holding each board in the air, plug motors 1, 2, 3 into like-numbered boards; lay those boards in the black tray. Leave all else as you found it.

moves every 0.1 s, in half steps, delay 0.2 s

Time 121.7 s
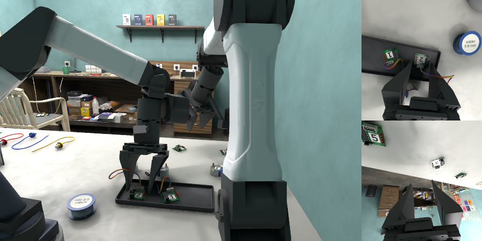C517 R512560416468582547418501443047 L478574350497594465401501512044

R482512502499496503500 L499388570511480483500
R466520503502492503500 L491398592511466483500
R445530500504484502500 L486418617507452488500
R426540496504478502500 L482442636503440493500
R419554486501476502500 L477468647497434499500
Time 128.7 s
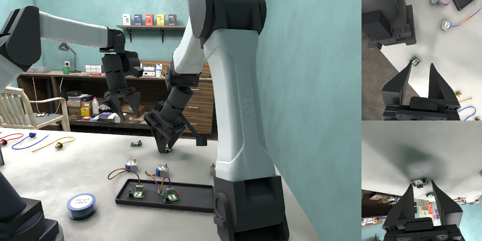C517 R488575408455584529446499416046 L463552410525595480420509441044

R529428493484548508500
R538436492479564512494 L504512502
R544458483470578513500 L512516499496496501500
R548480471463586513500 L525522498497492499500
R547490466459590515500 L549534506498482497500
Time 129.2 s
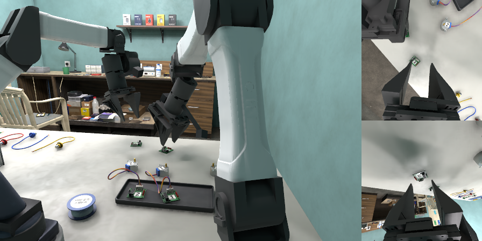C517 R491568407457585530431491428040 L463552410525595480420509441044

R544490466461592517500 L577546511498472494500
R544488466462594518500 L610564511494460492500
R546490465463594517496 L634580507492452491500
R543490467463594517500 L633594498487450492500
R541490468464594519500 L618596489483454497500
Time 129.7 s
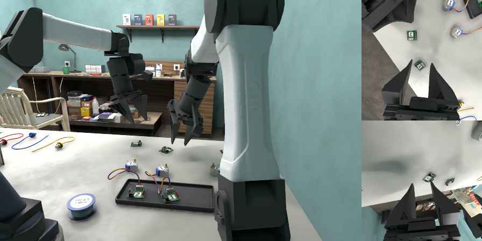C517 R499568403464588531408472472036 L472555411530594485427512433044

R538488467466594518500 L585586487483464499500
R540486466466594518500 L555570490485474503500
R540486466468596517500 L528552491
R541486471469596518496 L512538492
R541488471469596518500 L503528493492494503500
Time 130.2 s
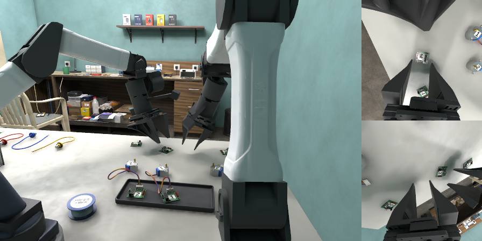C517 R507567398471591530411463527036 L489569409533593485441508419044

R542492472469596518500
R543494471471596517500
R542494470471596517500
R542492470472598516500
R543490471472598516496
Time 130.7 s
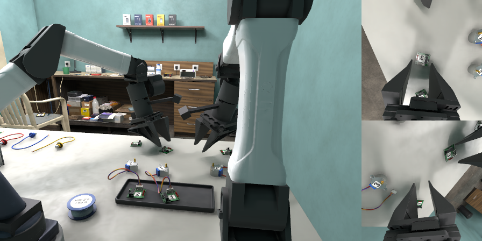C517 R515567394476593528442463573032 L489571408533593484444506418044

R544490473474598515500
R544492473475596517500
R546496472474594515500
R542502470474590515500
R538516470473578513500
